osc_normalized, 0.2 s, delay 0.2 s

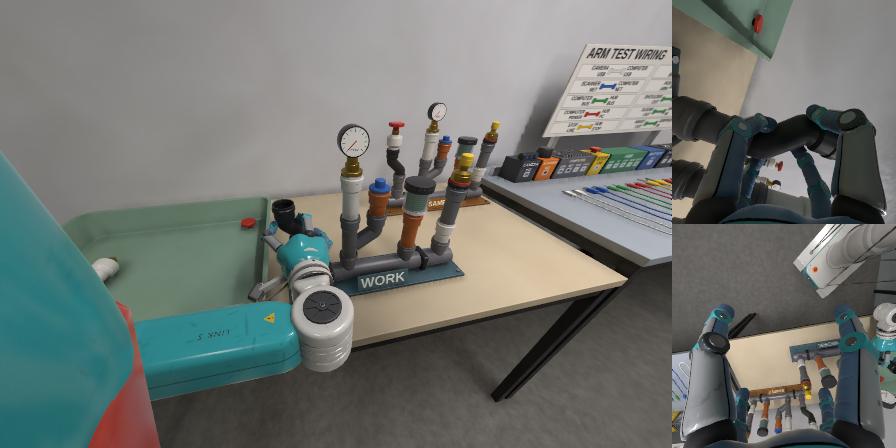R 486 -99 459, 0 0 -100, 0 100 0, 126, tips 0 -73 123, 72 0 123, 0 72 123, -72 0 123. L 347 356 162, 51 86 -3, -80 48 36, 66, tips 0 40 123, 20 0 123, 0 -39 122, -18 0 122. Base. Head 43 33. Camera 140 61 406, 61 57 -55, 68 -73 0

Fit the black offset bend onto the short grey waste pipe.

[0.000, 0.000, 0.000, 0.000, 0.000, 0.000, -1.00, 0.000, 0.000, 0.000, 0.000, 0.000, 0.000, 0.000, 0.000, 0.000, 0.000, 0.000, 0.000, 0.000, 0.000, 0.000, 0.000, 0.000, 0.000, -0.12, 0.000, 0.101, 0.019, 0.131, 0.000, 0.059, 0.000, -0.136, 0.027, -0.124, 0.000, 0.058, 0.000, 0.000, 0.000, 0.000, 0.000]
